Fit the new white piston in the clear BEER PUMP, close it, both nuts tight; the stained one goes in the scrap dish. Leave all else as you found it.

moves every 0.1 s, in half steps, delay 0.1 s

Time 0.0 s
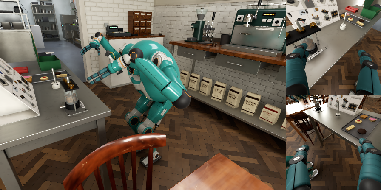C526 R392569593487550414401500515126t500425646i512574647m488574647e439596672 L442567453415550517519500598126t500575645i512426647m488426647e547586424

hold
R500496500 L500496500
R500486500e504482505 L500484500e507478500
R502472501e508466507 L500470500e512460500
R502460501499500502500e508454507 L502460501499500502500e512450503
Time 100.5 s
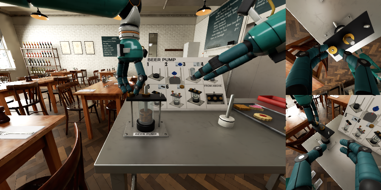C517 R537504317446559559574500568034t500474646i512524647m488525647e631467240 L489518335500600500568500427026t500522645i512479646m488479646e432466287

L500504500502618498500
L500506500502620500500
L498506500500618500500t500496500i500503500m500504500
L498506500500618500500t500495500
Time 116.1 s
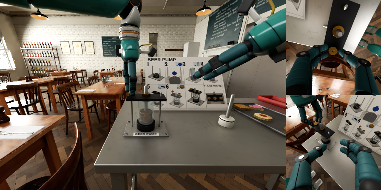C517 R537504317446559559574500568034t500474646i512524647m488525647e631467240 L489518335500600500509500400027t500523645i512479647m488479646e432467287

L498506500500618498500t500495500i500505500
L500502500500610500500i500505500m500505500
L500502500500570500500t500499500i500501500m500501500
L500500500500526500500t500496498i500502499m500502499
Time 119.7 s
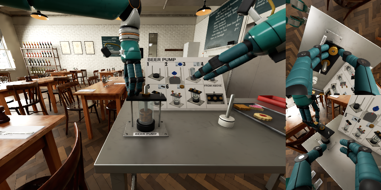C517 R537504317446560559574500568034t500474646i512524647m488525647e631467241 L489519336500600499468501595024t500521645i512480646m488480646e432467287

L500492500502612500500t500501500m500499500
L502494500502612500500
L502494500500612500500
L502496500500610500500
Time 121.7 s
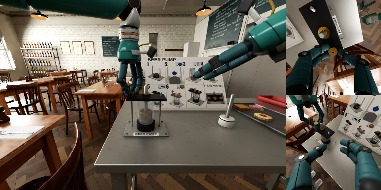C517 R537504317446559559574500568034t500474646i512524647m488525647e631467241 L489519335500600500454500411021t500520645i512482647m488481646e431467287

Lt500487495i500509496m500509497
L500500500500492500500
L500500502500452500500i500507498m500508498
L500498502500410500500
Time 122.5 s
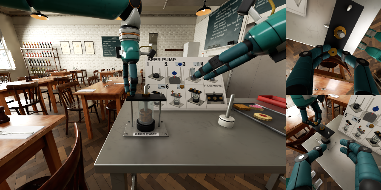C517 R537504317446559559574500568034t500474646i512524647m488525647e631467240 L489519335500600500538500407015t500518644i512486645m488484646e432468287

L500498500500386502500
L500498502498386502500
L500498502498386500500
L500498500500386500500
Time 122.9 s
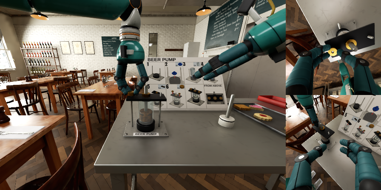C517 R537504317446559559574500568034t500474646i512524647m488525647e631467240 L489519336500600500595500468015t500517644i512485645m488484646e432468287

L500500500500388500500
L500500500500388502500
L500498500500386502500
L500498500500386500500
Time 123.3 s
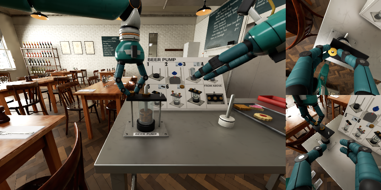C517 R537504317446559559574500568034t500474646i512524647m488525647e631467240 L489519336500600500587500549015t500517644i512485645m488484646e432468287

L500498500500386500500
L500498500498386500500
L500498500498386500500
L500496500500394502500
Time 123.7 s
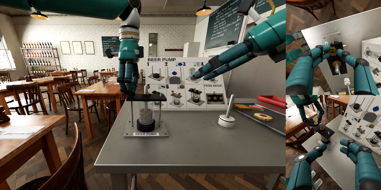C517 R537504317446559559574500568034t500474646i512524647m488525647e631467240 L489519336500600500520500598015t500517644i512485646m488484646e432468287

L500496500500434502500
L502494500500478500500m500509497
L502494500t500491497i500505498m500507497
L500494500t500493498i500504499m500506498
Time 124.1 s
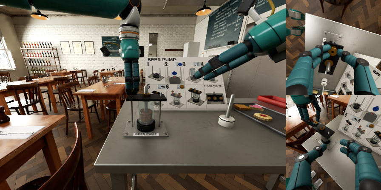C517 R537504317446560559574500568034t500474646i512524647m488525647e631467240 L489518336500600500480500598015t500517644i512485646m488484646e432467287

L500496500500500500500t500491497i500506498m500507497
Lm500508497
hold
Lt500490497i500507498
L500496500
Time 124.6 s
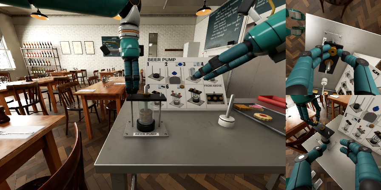C517 R537504317446560559574500568034t500474646i512524647m488525647e631467240 L488517336500600500480500598016t500517645i512485646m488484646e432467287

L500482500t500490496m500509497
L500468498
L498464484
L492468462
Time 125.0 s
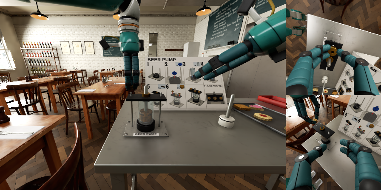C517 R537504317446559559574500568034t500474646i512524647m488525647e631467240 L489513335500600500480500598015t500517645i512485646m488484646e432465287

L484480430500498500500
L479496406500496500500
L479520406e438522488
L486542424498498500500
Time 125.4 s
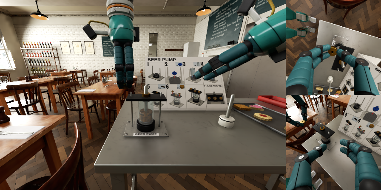C517 R537504317446559559574500568034t500474646i512524647m488525647e631467240 L485510319500600501479499598015t500517645i512485646m488484646e421463285

L492574452
L496598478
L500614492
L502612498
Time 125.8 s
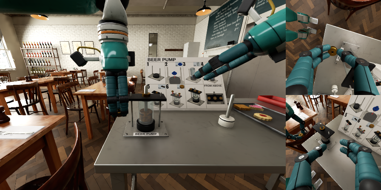C517 R537504317446560559574500568034t500474646i512524647m488525647e631467240 L483528311500600500478500598015t500517645i512485646m488484646e414473284

L500598500
L500580498
L500556498
L500534500
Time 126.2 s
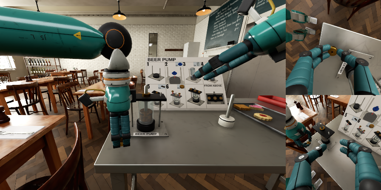C517 R537504317446559559574500568034t500474646i512524647m488525647e631467241 L484548310500600500478500598015t500517645i512485646m488484646e414484283

L500522500
L500516500
L500508500
hold
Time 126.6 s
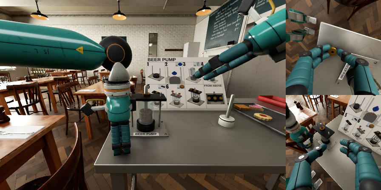C517 R537504317446559559574500568034t500474646i512524647m488525647e631467241 L483552311500600500478500598015t500517645i512485646m488484646e415487282

hold
L500500500t500488496i500509497m500511496
L500498500t500490497i500507498m500509497
Lt500497499i500502499m500503499
Lt500501500i500499500m500499500
Lt500502500i500498500m500498500
Lt500503500i500497500m500497500
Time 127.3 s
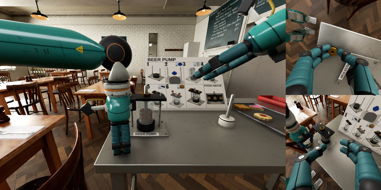C517 R537504317446560559574500568034t500474646i512524647m488525647e631467241 L483552311500600500478500598017t500518645i512484646m488483646e415487282

Lt500504500i500496500m500496500
Li500496500m500496500
Li500496500m500498500
Lt500502500i500497500m500498500
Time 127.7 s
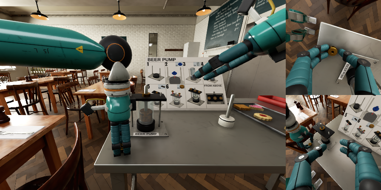C517 R537504317446559559574500568034t500474646i512524647m488525647e631467241 L483552311500600500478500598025t500522645i512480646m488478646e415487282

hold
L500496500t500502500i500498500
L500482500
L500462500
L500436500
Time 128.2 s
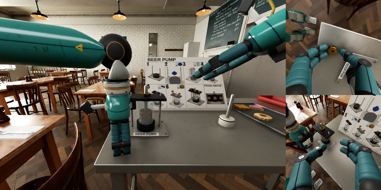C517 R537504317446559559574500568034t500474646i512524647m488525647e631467240 L484550311500600500478500598030t500524645i512477646m488477646e414486282

L500412502t500505500i500495500m500495500
L498392502t500513500i500487500m500486500
L500384502t500520500i500480500m500480500
L502382506
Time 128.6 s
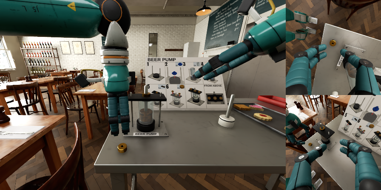C517 R537504317446559559574500568034t500474646i512524647m488525647e631467240 L484532311500600500478500598039t500529645i512472646m488473646e414477283

L508392514t500510500m500490500
L528424540500510500500i500496500
L550460568500520500500
L560486584500524500500
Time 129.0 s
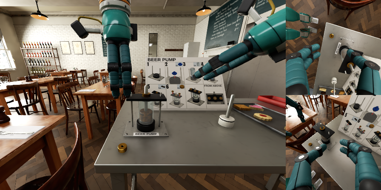C517 R537504317446559559574500568034t500474646i512524647m488525647e631467241 L486509315500600500481500598070t500545645i512457646m488457646e419465285

L565498590500524500500
L552524574502520500500
L536548550502514500500
L518560528
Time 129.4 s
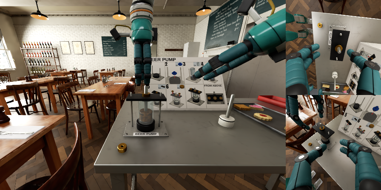C517 R537504317446560559574500567034t500474646i512524647m488525647e631467240 L499509332500600499498501600071t500545645i512456646m488457646e440463287

L506558512
L500548502
L500534500t500497500i500503500m500503500
L500518500502500500500t500489500i500511500m500511500
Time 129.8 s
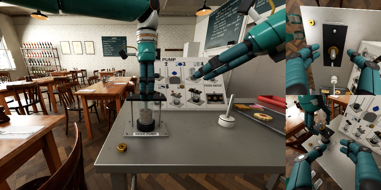C517 R537504317446560559574500568034t500474646i512524647m488525647e631467240 L501521335500600499501501600071t500545645i512456646m488457646e444469288

Lt500488500i500512500m500512500
Lt500499500i500501500m500501500
Lt500495499i500504500m500504500
Lt500488498i500508499m500509499
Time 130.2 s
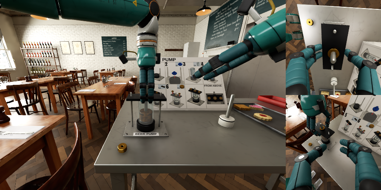C517 R537504317446559559574500568034t500474646i512524647m488525647e631467241 L501523336500600500501500600057t500538646i512464647m488464646e444470288

Lt500482496i500514498m500514498
hold
Lt500483496i500514497m500514497
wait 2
L500488500
L500474500
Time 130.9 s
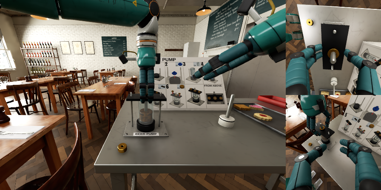C517 R537504317446559559574500568034t500474646i512524647m488525647e631467241 L501523336500600500501500600052t500535645i512466646m488465646e444470288

L500464500
R498502500t500505500i500496500m500496500 L500458500
R486506500500508500500t500503499i500498499m500498499 L500442500
R468510500500516500500t500507498i500494499m500495499 L492428498
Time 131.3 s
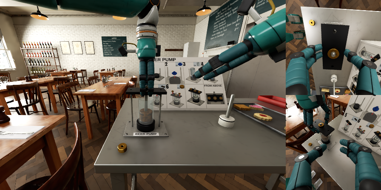C517 R537504317446559559574500568033t500475646i512524647m488524647e631467241 L501516335500600500501500600052t500535645i512466646m488465646e444466288

R444514500500526500500t500502500i500499500m500499500 L462440484
R426520502502536500500t500505498i500496499m500496499 L428462468
R408522503502546500500t500499501i500500501m500499501e395570623 L404484459
R400522503502550502500t500502500i500497500m500498500e363538631 L398496455
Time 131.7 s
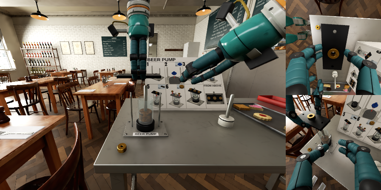C517 R526508318457559568585500553024t500480645i512520646m488521646e622478255 L493504332500600500500500600052t500535645i512466646m488465646e434460287

R408520503504546500500t500499501i500500501m500501501e355512613 L394498453
R424520500504538500500t500499501m500500501e364514583 L394500453
R446512498502528500500i500501500e396510551 L406498457
R466510498500518500500e432502528 L422502462
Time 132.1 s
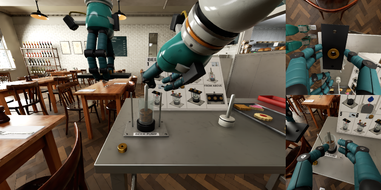C517 R508512319481557580597500523023t500480645i512519647m488520647e593484278 L471503322500600501501499600052t500535645i512466646m488466646e409461281

R484502500e466494512 L446498474
R496504500500502500500 L466500484
Rm500500499 L486500494
L496500498
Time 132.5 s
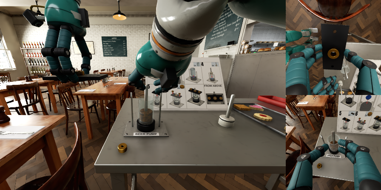C517 R503513318488557581599500514024t500479646i512520647m488520647e584484282 L458504316500600500500500600052t500535645i512466646m488466646e397462275

hold
hold
hold
hold
R498504514
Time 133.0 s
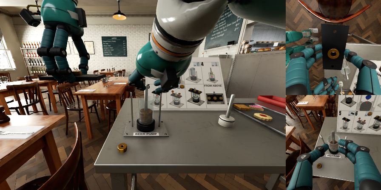C517 R503514318488557581599500515024t500479646i512520647m488520646e584484282 L457504316500600500501500600052t500535645i512466646m488466646e396462275

R496508528
R494514540
R492516548
R492514544
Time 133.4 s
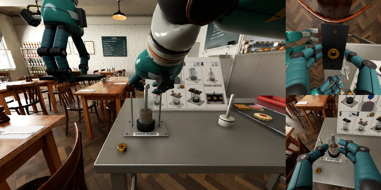C517 R502516325488557581599500514024t500479646i512520647m488520646e584485282 L457504316500600500501500600052t500535645i512466646m488466646e396462275

R494510534500500500500
R496508524
R498508518
R500506510
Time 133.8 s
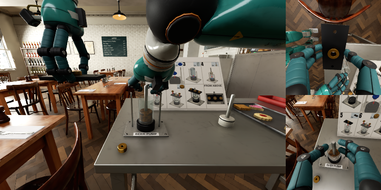C517 R501518332488558581599500514024t500479646i512520647m488520646e583486282 L457504316500600500501500600052t500535645i512466646m488466646e396462275

R500502504
hold
Rt500505500i500496500m500497500
Ri500495500m500496500
Rt500506500
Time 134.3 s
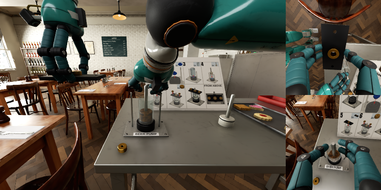C517 R501519333488557581599500514023t500480646i512519647m488520646e583486282 L457504316500600500501500600052t500535645i512466646m488466646e396462275

Rt500506500i500495500m500496500
Rt500506500i500495500m500496500
Rt500506500i500495500m500496500
Rt500501500i500495500m500496500
